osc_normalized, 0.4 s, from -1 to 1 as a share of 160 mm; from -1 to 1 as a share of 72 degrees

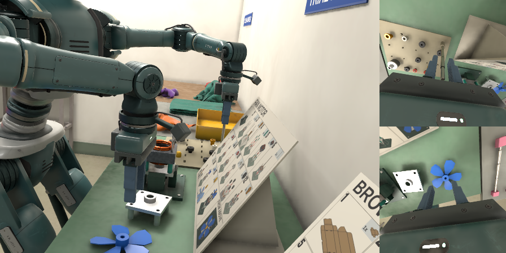R 361 -300 125, 1 1 -100, 1 -100 -1, 43. L 505 181 170, 0 0 -100, 11 -99 0, 26. Base. Camera 520 -864 421, -12 96 -27, 98 15 11

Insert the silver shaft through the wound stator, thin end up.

[0.000, 0.000, 0.000, 0.000, 0.000, 0.000, 0.21, 0.000, 0.000, -0.007, 0.000, 0.000, 0.000, 1.00, 0.000, 0.000, 0.000]
